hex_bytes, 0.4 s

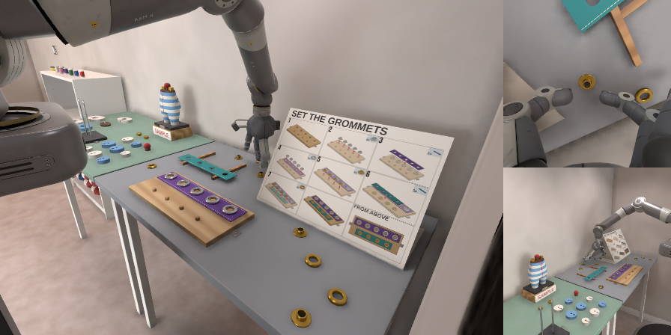R 36 381 888, 0 100 0, -18 0 98, 38, tips 0 -33 158, 30 125 156, 0 28 160, -30 122 159. Camera 435, 1 41 91, 100 -1 0

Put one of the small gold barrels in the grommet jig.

7E78078378028016E0C3980080D7FF80080080080080080080080E7FA
